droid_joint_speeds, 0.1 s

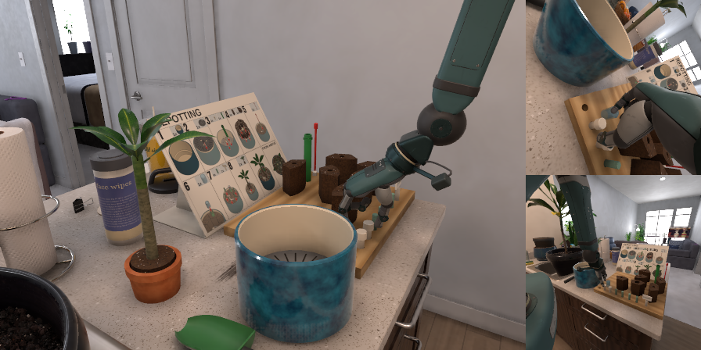R joints -37 32 136 -27 -20, 409 263 995, 16 -13 -98, 61 79 0, 28, tips 15 17 125, 15 77 125, 6 43 74. Torso joints 790. Base. Camera -84 759 1358, 82 -45 -36, -49 -87 -3

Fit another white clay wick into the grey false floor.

[0.00, 0.22, -0.06, -0.15, 0.00, 0.77, 0.002, 0.058, -0.009, 0.001, -0.034, 0.000, 0.000, 0.000, 0.000, -0.001, 0.000, 0.000, 0.00]
